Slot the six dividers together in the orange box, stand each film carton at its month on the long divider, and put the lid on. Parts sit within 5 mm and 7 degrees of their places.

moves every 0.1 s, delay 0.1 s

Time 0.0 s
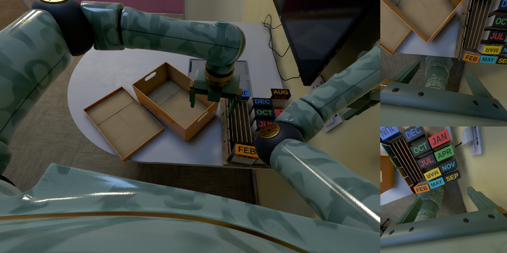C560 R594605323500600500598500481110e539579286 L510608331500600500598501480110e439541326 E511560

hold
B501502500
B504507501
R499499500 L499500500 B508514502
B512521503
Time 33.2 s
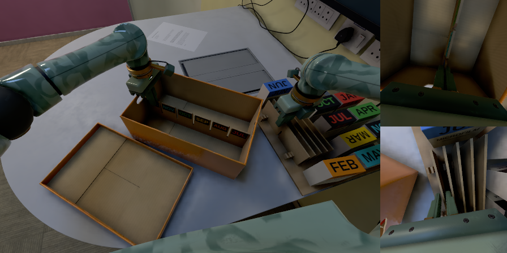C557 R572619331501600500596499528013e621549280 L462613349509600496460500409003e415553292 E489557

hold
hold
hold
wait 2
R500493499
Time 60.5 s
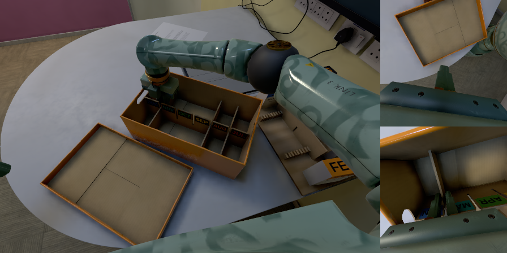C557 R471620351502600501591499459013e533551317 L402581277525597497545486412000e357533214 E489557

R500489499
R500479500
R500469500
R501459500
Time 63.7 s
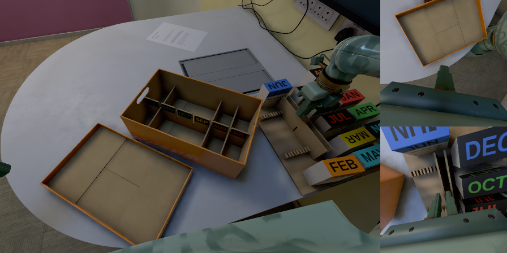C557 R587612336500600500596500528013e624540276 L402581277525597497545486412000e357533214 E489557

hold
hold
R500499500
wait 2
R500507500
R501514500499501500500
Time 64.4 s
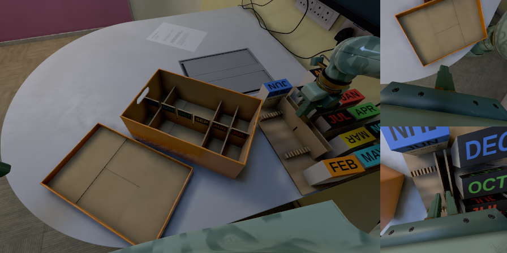C557 R586613336500600500596500528013e624540276 L402581278525597497545486412000e357533214 E489557

R501517500
R500515499
R500510499
hold
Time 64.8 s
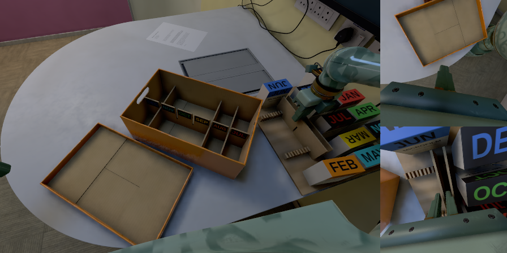C557 R587619336500600499596500528013e623542278 L402581277525597497545486412000e357533214 E489557

hold
R500499499500500500487
hold
hold
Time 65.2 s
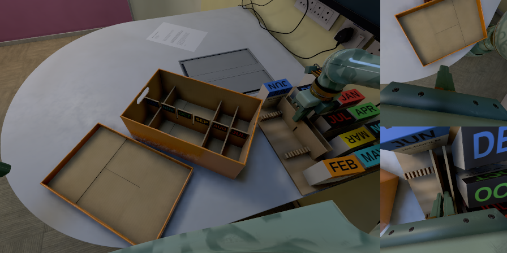C557 R587620335500600499596500528003e623542278 L402581277525597497545486412000e357533214 E489557

hold
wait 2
R500492500
R500483500
R500470500
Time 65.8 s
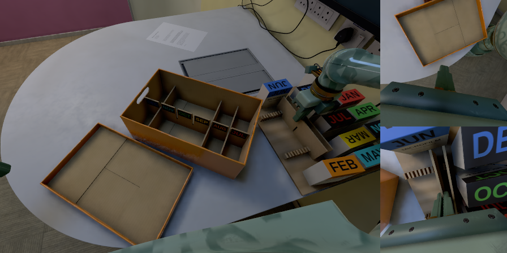C557 R587617335500600499596500528003e624541277 L402581277525597497545486412000e357533214 E489557

R500459500
R500450499
R499446499
R493446500
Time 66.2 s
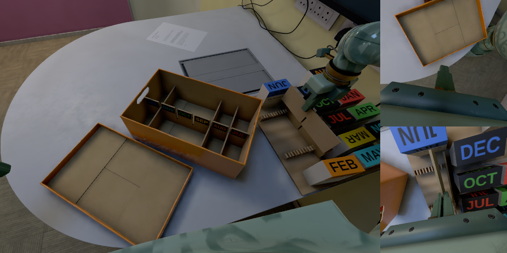C557 R587602336500600499596500528003e625538275 L402581278525597497545486412000e357533214 E489557

R483452500500501500500
R466469501500504500500
R452487501499507500500e485497529
R444497502499508500500
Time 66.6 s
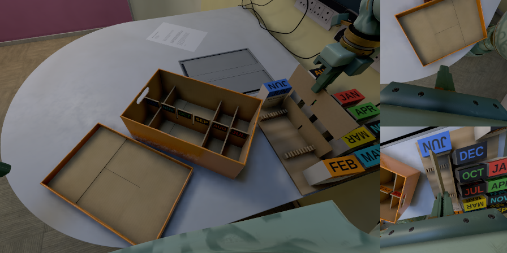C557 R579583336500600500597500525003e623535279 L402581278525597497545486412000e357533214 E489557

R443500502500507500500
R443502501500507501500
R443501501501507501500
R443501502501507500500
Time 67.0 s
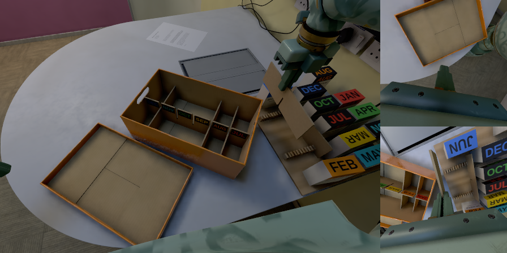C557 R553583337501600499599499513003e610535298 L402581278525597497545486412000e357533214 E489557

R443501502500507500500
R444501501500507501500
R444501501501508501500
R444501501501508501500
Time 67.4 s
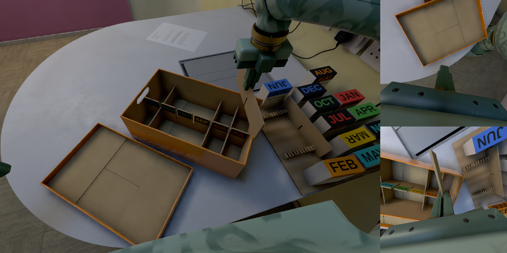C557 R529584338501600500600499502003e592533311 L402581278525597497545486412000e357533214 E489557

R444501502500507501500
R448501502500506501500
R454501502501506500500
R466500501501504500500
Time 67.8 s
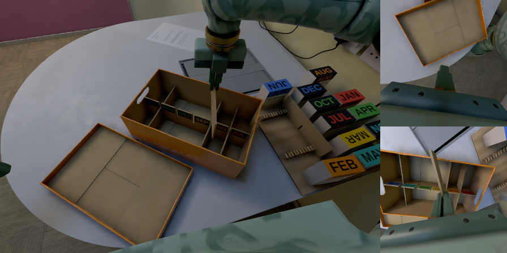C557 R506585338502600500600498492003e573531319 L402581278525597497545486412000e357533214 E489557

R477500500500503501500
R490500500
R498500500
hold
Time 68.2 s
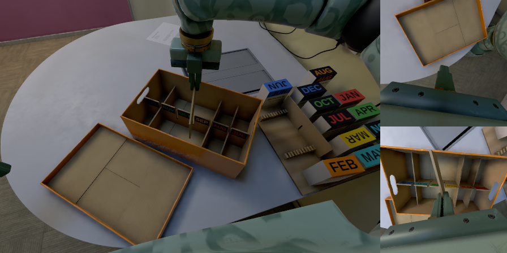C557 R498585339501600500599499488003e567531320 L402581278525597497545486412000e357533214 E489557

hold
hold
R500506500
R500512500501501500500e499512501
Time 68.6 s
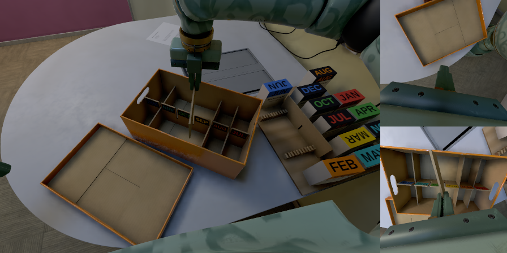C557 R498586339501600500599499488003e567531320 L402581278525597497545486412000e357533214 E489557

R501514500501504500500
R502512500500508500500
R502510499500512500500
R502509498500516500500
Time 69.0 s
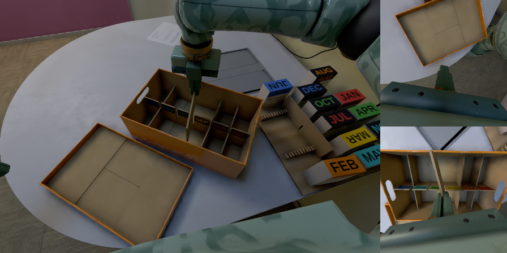C557 R498591339501600501597499478003e568535320 L402581277525597497545486412000e357533214 E489557

R503508499500516500500
R502508500500513501500
R502512499500508501500
R501516499
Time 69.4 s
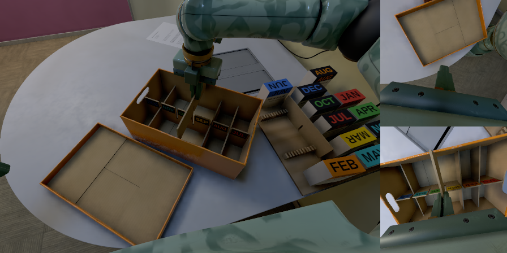C557 R499595338501600500592499460003e569536320 L402581277525597497545486412000e357533214 E489557

R501518500
R500519500
R500520499
R500520500
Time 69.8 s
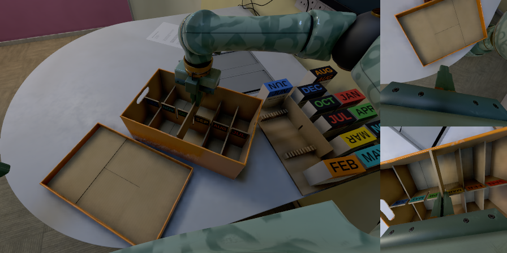C557 R499603338501600500591499459003e568541320 L402581277525597497545486412000e357533214 E489557

R501522500
R500523500
R500523500
R500522499
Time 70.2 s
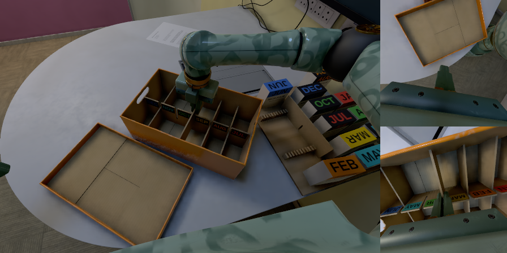C557 R499613339501600500591499459003e568547319 L402581277525597497545486412000e357533214 E489557

R500518499
R500512500
R500506500
hold
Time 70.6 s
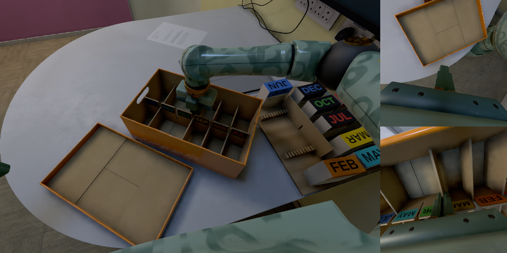C557 R499619339501600500591499459003e567550318 L402581277525597497545486412000e357533214 E489557

hold
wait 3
R501499499500500500510
hold
R500500500
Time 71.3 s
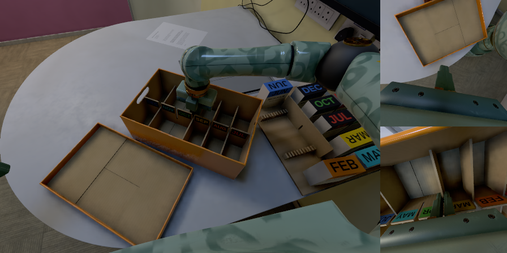C557 R499619338501600500591499459013e567550318 L402581277525597497545486412000e357533214 E489557

hold
R500499500
R500493499
R500485499
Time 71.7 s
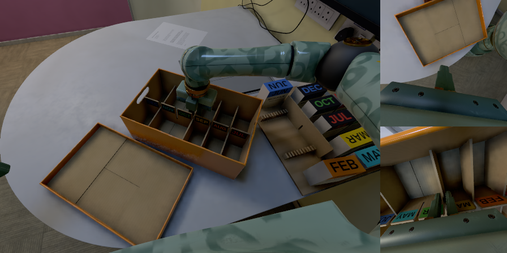C557 R499619339501600500591499459013e567550319 L402581277525597497545486412000e357533214 E489557

R500475500
R500467500
R501457499
R503452499
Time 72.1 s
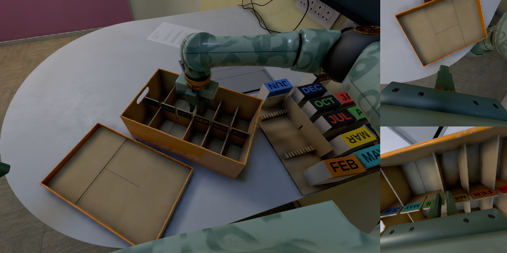C557 R499607339501600501591500459013e569541320 L402581277525597497545486412000e357533214 E489557

R516459499500497499500e515478498
R530471499500493499500
R543486499499490500500
R551496499499489500500
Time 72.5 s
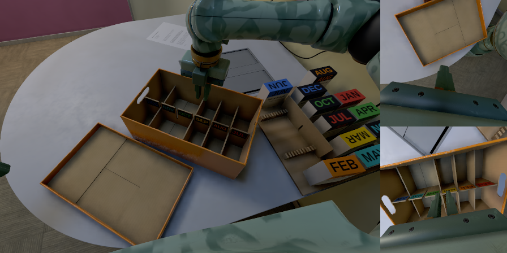C557 R505593338501600501593499464013e575535319 L402581277525597497545486412000e357533214 E489557

R554502499499488500500
R554503499500487500500
R554503499500487500500
R553502499500488499500
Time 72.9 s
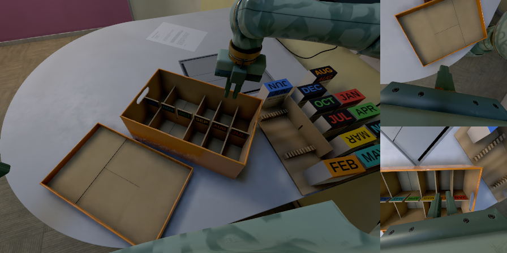C557 R530593338500600500599500483013e599537307 L402581277525597497545486412000e357533214 E489557

R553502499499488499500
R553502499499488500500
R554502499500488500500
R554502499500488499500
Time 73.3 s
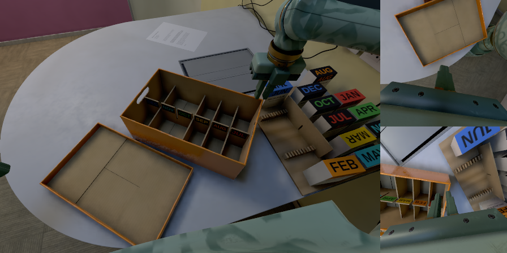C557 R552594338499600499600501501013e613538294 L402581277525597497545486412000e357533214 E489557

R553502498500488499500
R552502499500488499500
R549505499500487500500
R545510499500488500500
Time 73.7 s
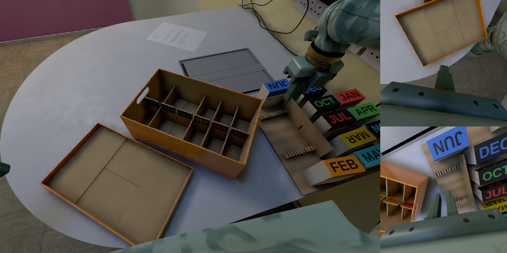C557 R575595337500600499598500518013e622537281 L402581277525597497545486412000e357533214 E489557

R538517500500492499500
R531523500
R520522500
R511516499
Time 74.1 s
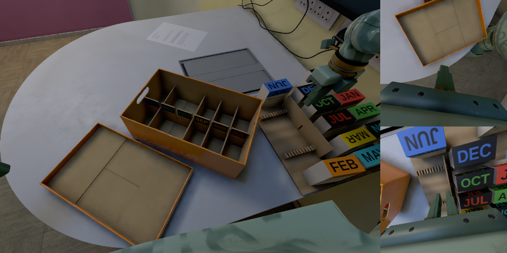C557 R588601337500600499596501528013e625538276 L402581277525597497545486412000e357533214 E489557

R504508499
hold
hold
R500499500
